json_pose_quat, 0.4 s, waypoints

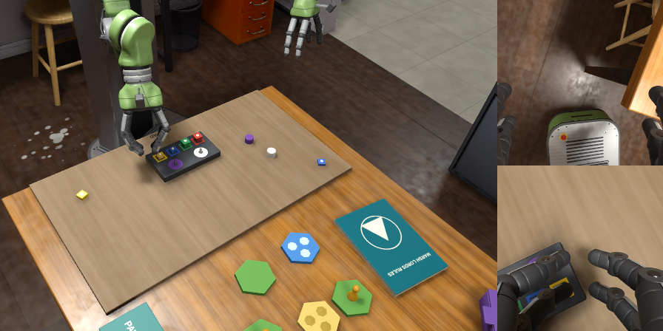R 398 -492 91, 31 -32 -89, -73 -68 -1, 16, tips 18 -16 147, 18 16 146, -18 16 146, -18 -16 147. L 519 111 99, 19 -16 -97, -6 -99 16, 126, tips 18 74 147, 18 -74 147, -18 -74 147, -18 74 147. Camera 929 -1076 832, -29 64 -71, 87 49 7
{"right": {"position": [0.398, -0.492, 0.091], "rotation": [0.086, 0.891, -0.391, 0.213], "gripper": 0.016, "thumb": [0.018, -0.016, 0.147], "index": [0.018, 0.016, 0.146], "middle": [-0.018, 0.016, 0.146], "ring": [-0.018, -0.016, 0.147]}, "left": {"position": [0.519, 0.111, 0.099], "rotation": [0.081, 0.992, -0.024, 0.097], "gripper": 0.126, "thumb": [0.018, 0.074, 0.147], "index": [0.018, -0.074, 0.147], "middle": [-0.018, -0.074, 0.147], "ring": [-0.018, 0.074, 0.147]}}

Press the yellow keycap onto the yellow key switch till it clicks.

{"right": {"position": [0.349, -0.599, 0.083], "rotation": [0.137, 0.762, -0.609, 0.175], "gripper": 0.017}}
